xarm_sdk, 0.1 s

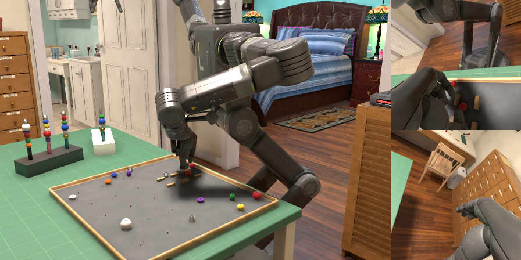R 416 -369 479, 0 0 -100, 100 0 0, 96, tips 15 -12 123, 21 106 124, 4 106 125, -13 107 122, -28 104 102. L 253 400 34, 1 0 -100, 48 88 0, 14, tips 17 -25 107, 18 -66 108, 6 -43 74, -10 -40 66, -21 -39 59. Base. Camera 479 1350 423, -24 -93 -28, -97 26 -1
right.set_servo_cartesian([415.8, -369.2, 479.3, 179.8, -0.1, 90.0])
right.set_gripper_position(850)
right.move_thumb(14.9, -12.0, 123.1)
right.move_index(21.1, 105.6, 124.2)
right.move_middle(3.9, 106.3, 125.3)
right.move_ring(-12.5, 106.7, 121.6)
right.move_little(-28.2, 104.4, 102.2)
left.set_servo_cartesian([252.9, 400.5, 33.8, 179.9, 0.6, 151.2])
left.set_gripper_position(127)
left.move_thumb(17.2, -25.2, 106.5)
left.move_index(17.5, -65.7, 107.7)
left.move_middle(6.3, -43.4, 74.3)
left.move_ring(-9.6, -40.1, 66.3)
left.move_little(-20.8, -39.4, 59.3)
base.move(0.0, 0.0, 0.0)

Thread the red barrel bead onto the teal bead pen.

right.set_servo_cartesian([415.9, -369.1, 479.2, 179.8, -0.1, 90.0])
left.set_servo_cartesian([253.1, 399.6, 30.2, 180.1, 0.2, 136.7])
left.set_gripper_position(116)
left.move_thumb(17.2, -25.2, 105.5)
left.move_index(17.5, -65.4, 107.7)
left.move_middle(6.0, -43.5, 74.8)
left.move_ring(-9.7, -40.1, 66.6)
left.move_little(-20.5, -39.4, 59.3)
base.move(-0.2, 0.2, 0.0)
